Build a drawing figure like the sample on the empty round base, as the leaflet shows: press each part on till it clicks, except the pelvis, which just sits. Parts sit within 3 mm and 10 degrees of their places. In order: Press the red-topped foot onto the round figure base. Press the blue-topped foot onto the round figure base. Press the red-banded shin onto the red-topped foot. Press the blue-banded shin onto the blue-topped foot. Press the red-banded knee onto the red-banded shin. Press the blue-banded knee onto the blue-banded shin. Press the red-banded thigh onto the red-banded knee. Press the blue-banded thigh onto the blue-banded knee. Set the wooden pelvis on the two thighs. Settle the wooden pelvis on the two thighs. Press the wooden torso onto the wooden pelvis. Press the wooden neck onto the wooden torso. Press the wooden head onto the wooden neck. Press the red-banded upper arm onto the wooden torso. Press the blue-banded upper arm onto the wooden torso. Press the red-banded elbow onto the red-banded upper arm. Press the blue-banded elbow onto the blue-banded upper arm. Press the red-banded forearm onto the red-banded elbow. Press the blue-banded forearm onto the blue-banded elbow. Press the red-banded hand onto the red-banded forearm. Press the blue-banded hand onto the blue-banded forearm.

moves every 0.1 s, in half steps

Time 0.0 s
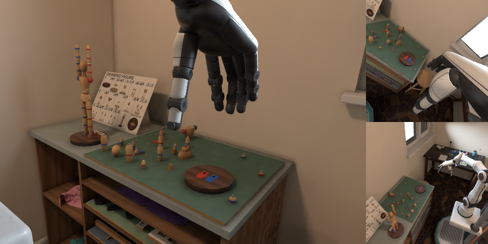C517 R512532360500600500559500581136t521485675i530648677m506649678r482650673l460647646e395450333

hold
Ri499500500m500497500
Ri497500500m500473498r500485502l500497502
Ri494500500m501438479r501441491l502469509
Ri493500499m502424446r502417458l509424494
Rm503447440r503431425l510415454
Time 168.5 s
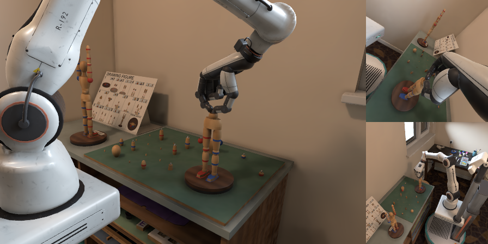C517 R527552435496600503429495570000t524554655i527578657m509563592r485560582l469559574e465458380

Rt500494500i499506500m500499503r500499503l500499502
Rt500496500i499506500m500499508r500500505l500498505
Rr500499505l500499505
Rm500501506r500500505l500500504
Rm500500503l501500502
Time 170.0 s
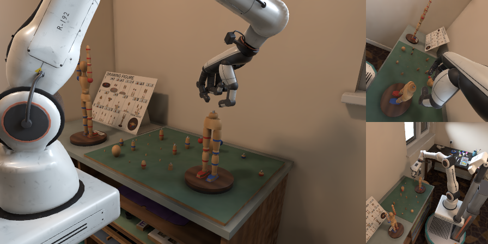C517 R529550449496600502444496583028t523533655i523601656m509562606r486557594l470555584e464458382

R507540580500534498500
R507540580501532496500
R507540580503532494500
R506540582503534494500
R507540580503534494500
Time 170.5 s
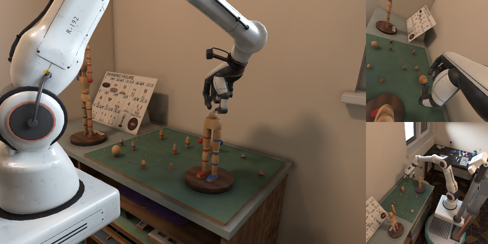C517 R532561472497600501472499596028t523533655i523601656m509562606r486557594l470555584e467461389

R507540580503532494500
R507544578503532494500
R506552574503534496500
R506562562503534496500
R504572549503532494500
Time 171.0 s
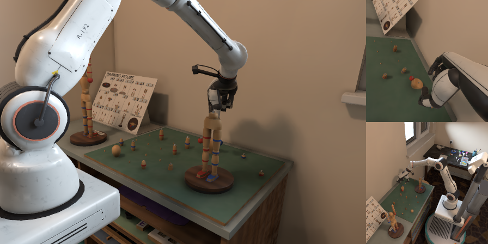C517 R535576491498600500502500600028t523533655i523601656m509562606r486557594l470555584e469465398

R503578533501530494500
R501576518501528496500
R499562508503518496500
R498542502
R498520498
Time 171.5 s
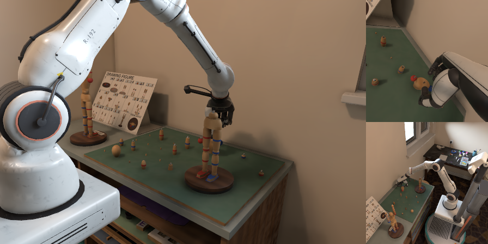C517 R535592496499600500519500598028t523533655i523601656m509562606r486557594l470555584e471469404

hold
R500500498
hold
R498500498500502500500
R498498498
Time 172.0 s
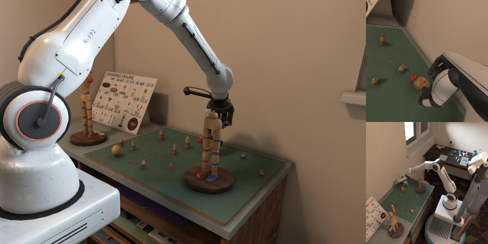C517 R535593495500600500519500598028t523533655i523601656m509562606r486557594l470555584e471470404

R498506498
R498522498
R498532498
R500528498
R500516498
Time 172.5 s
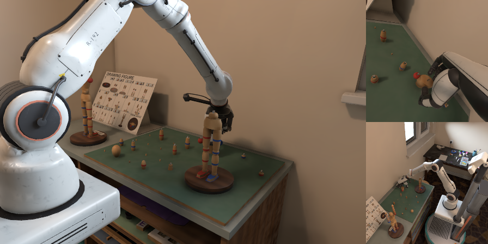C517 R535599495500600500519500598028t523533655i523601656m509562606r486557594l470555584e473472406

R498506498
R498500498
hold
Rt501508500i501495500
hold
Ri501495500
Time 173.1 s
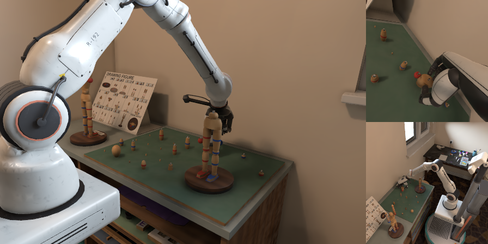C517 R535600495500600500519500598020t524538655i524597656m509562606r486557594l470555584e474472406

Ri500495500
Rt500499499i500498499
Rt500503498i501495498m500500496r500501497l500501497
Rt500508496i501492496m500499495r500500496l501501496
Rt500509497i501491497r500500496
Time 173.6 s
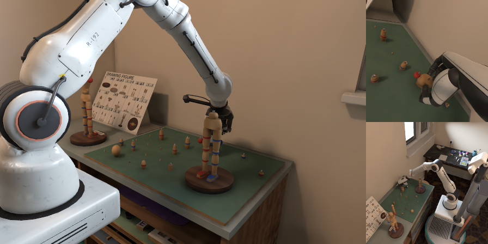C517 R535600495500600500519500598018t524539654i524594656m509562602r486558591l470556582e474472406

R500494498t501511497i502490497m500500495r500500496l501501496
R500490498m500500495r500500496
R500480500m500500496r500501496l500501497
R498474500m500500496r500501496l500501497
R498468498m500500496r500501496l500501497
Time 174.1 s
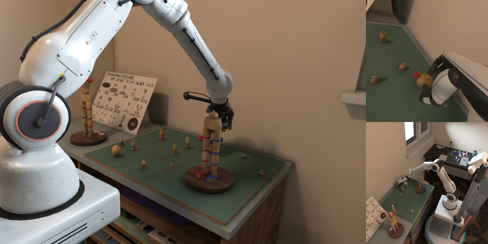C517 R535596495500600501519499598017t524540655i525594656m509561595r486558585l470558576e472471405

R498468498i501490496m500500496r500501496l500501497
R500476498m500501496r500501497l500501497
R500490500
R500496500t502511496m500502498r499502498l500501499
hold
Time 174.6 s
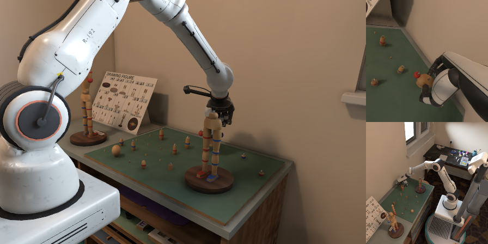C517 R535592495500600500520500598017t524540655i524594656m509563590r486559581l469559573e471469404

hold
R497478493500502500500
R498458488500504500500
R497440471500508500500
R494434450500512500500
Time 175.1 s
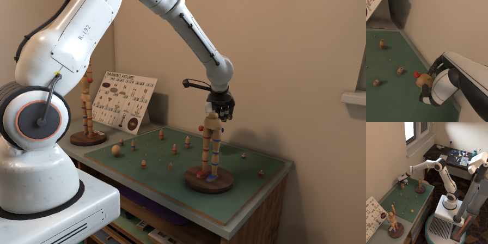C517 R535584492500600501523499597018t525540655i524594656m509564589r485560580l469560572e467465400

R493430436500514500500
R494432428500516502500
R492436426500516502500
R492434426498516502500
R492432426498514502500
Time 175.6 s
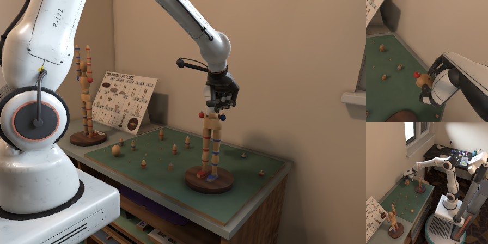C517 R533566474500600502537498593018t525540655i524594656m509564589r485560580l469560572e452454384

R494434426498514502500
R493434424498516502500
R492434426498516502500
R492434426498516502500
R492432426498516502500
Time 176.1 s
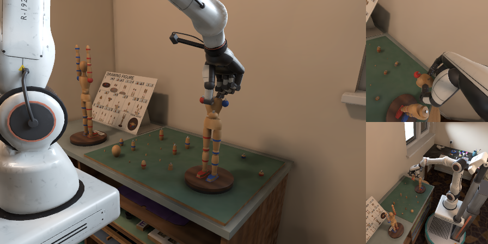C517 R531550456500600503549497587018t525540655i524594656m509564589r485560580l469560572e435450369

R492434426498514502500
R494438426496514501500
R493456432496514501500
R495480444498512502500
R497506467
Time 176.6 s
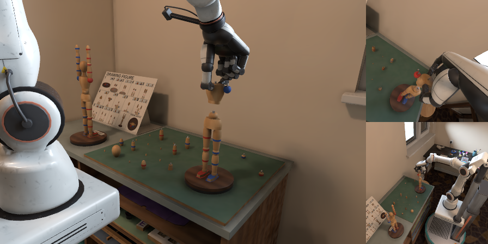C517 R528535437501600504561497579018t525540655i524594656m509564589r485560580l469560572e420450361

R500524490
R500522500
R500508500498500502500
hold
hold
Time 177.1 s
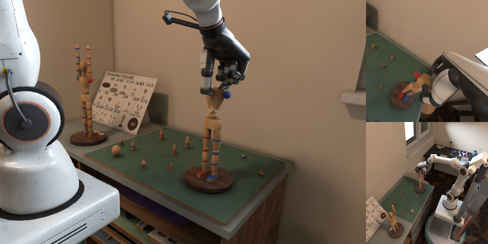C517 R528538434500600502563498578018t525540655i524594656m509564589r485560580l469560572e420450362

R500502500498498500500
R500504500496496499500
R500504500
R500504500
R500506498
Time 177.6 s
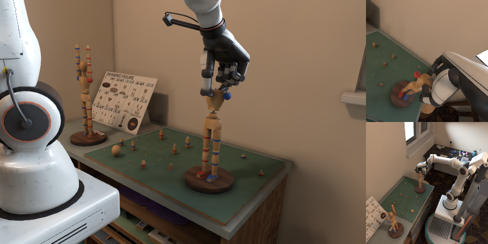C517 R528540434500600500561500579018t525540655i524594656m509564589r485560580l469560572e421450362

R500506498
R500506500
R500508500
hold
hold
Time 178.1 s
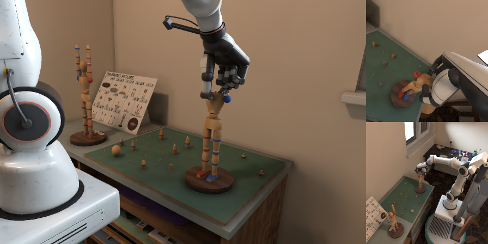C517 R528542434500600500561500579018t525540655i524594656m509564589r485560580l469560572e422450363

hold
R498502500t501518493i503484494m500500501l501499501
R498508500t502525489i504477490
R500510500i504477489l501500500
R500514498t503526488i505476489m500500499
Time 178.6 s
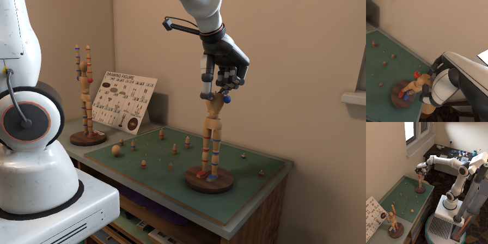C517 R528542434500600501561499579017t524540654i524594656m509564590r485560580l469559573e422450363

R498518498500500500500r500501499
R498522498t502526489
R498526500
R498528500
R496528497
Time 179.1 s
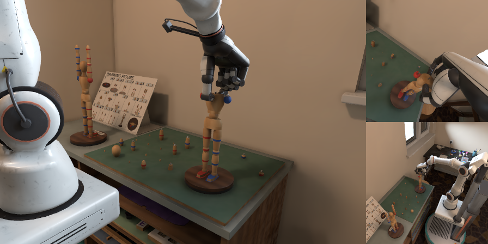C517 R529543434501600502561498579017t524540653i527594655m509564589r486561580l469560572e422450363

R496526497
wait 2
R496520499t501513496i500487495
R496512497t501500500i500499500
R498506498t500499500i500501500
R500502500t500499500i501502501
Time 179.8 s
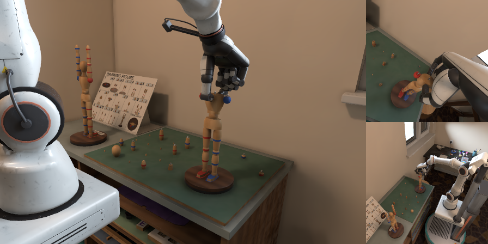C517 R528543434500600501561499579019t524539653i526594655m509564589r486561580l469560572e422450363

R500500500t499498500i500502500
R498498500t499497500i500502500
Rt500495501i499505501m500499506r500497504l501497503
R500498500t500496501i498504501m500499508r500496505l500498504
Rm500500508r500500507l501497508
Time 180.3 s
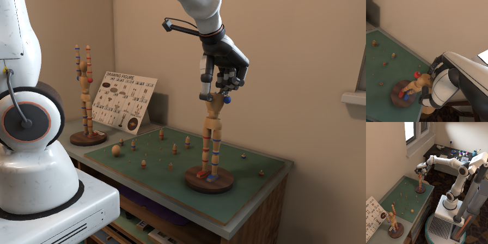C517 R528543434500600501561499579027t524534654i525600656m509563594r486558583l469557575e422450363

Ri498501500m500500509r500499505l500499505
Rm500499508
Rr500500503l501500502
Rr500500503l501500502
Rm500500501r500500503l501500502
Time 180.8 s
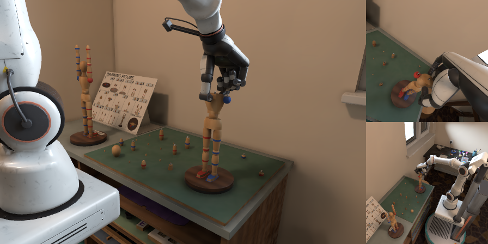C517 R528543434500600501561499579027t524533654i523601656m509562605r486558590l470556581e422450363

Rr500500503l500500503
Rr500500503
hold
R500496498
R500478498
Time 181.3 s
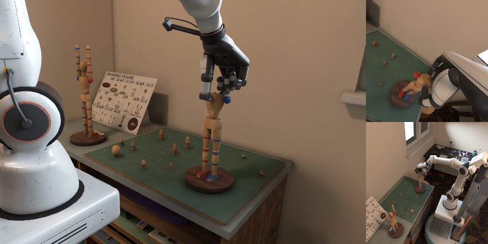C517 R528542434500600501561499579027t524533654i523601656m509562605r486558594l469556584e422450363

R496458501t500505500i500497500
R480450511500496500500t501510500i501492500
R464458522500490500500t500513500i501488500
R444492533500486500500t500510500i501488500
R428528541500482500500t500506500i501495500
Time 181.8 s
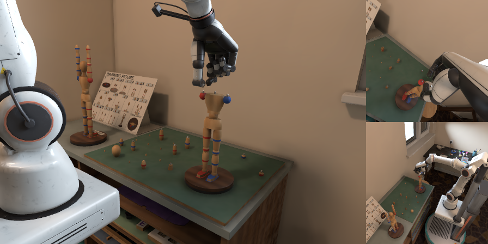C517 R521533439501600501556499583009t524545654i525589656m509562605r486558594l469556584e417451359

R424548544500480502500t500503500i500495500
R426554544500480502500t500498499i501494498m500500499r500500499l501500499
R431564539502480502500t500496500i500498500m500500501r500499500l501500500
R440574532502480502500t500501500
R453586527502480500500t501507498i501494498m500500499r500500499l500500499
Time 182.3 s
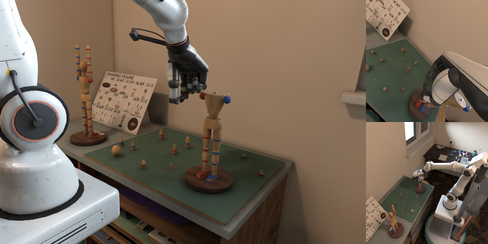C517 R501552451501600500538500593005t524547654i525585656m509561606r486557594l470556584e418451356

R464594520502482500500t500503500i500500501m499500500r500500501l500500501
R478598510502482502500t501504499i501496499m500500499r500500499l500500499
R489600504502482502500t500499501i500503501m500500501r500500501l500500501
R496602501504482501500t500499501
R498602498504482501500i499503501
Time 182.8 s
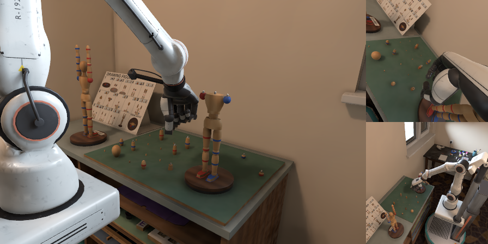C517 R496579454500600500520500598002t525550654i526584656m509561605r486557594l469556585e431449367

R501598496502482500500
R501586496502484498500
R501568496502490498500
R501548496
R500524498
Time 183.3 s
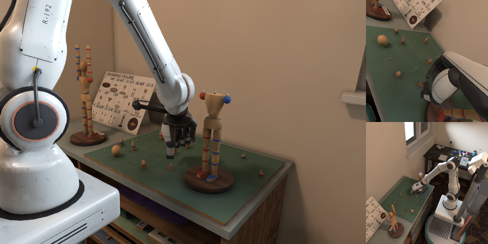C517 R496598454500600500510500599003t525549654i525584657m509561605r486557594l469556585e448452380

hold
hold
R500514498
R501530496
R501532496
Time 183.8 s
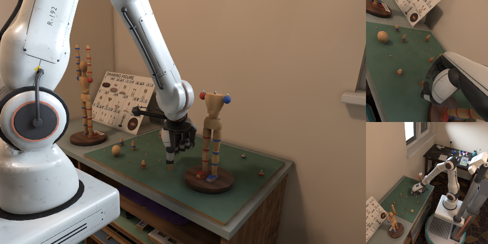C517 R496602454500600501510499599003t525549654i525584657m509561605r486557594l469556585e451454383

R500524498
R500512500
hold
hold
Rt500503500i500497500
R500500498t500506500i501495500
